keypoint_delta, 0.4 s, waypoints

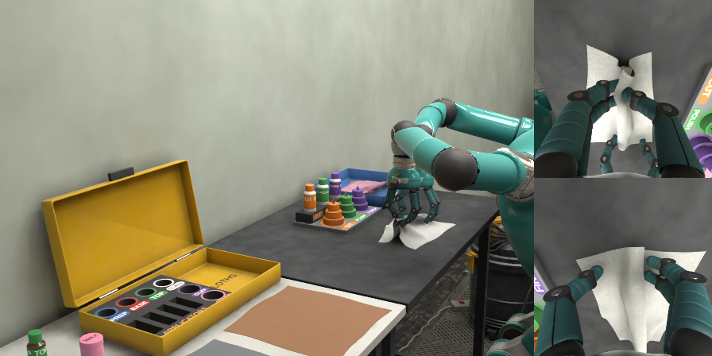R 422 578 1806, -3 100 1, 83 3 -55, 58, tips 0 -37 146, 12 40 147, -12 36 147. L 348 540 1648, -1 100 0, -83 -1 55, 0, tips 0 6 144, 12 -7 146, -12 -7 145. Base. Camera 597, -1 24 97, 100 3 0

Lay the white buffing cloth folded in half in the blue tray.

R496503503511500493483500512t500499499i500487499m500500500 L499500500t500493497i500507497m500503498 B500500500
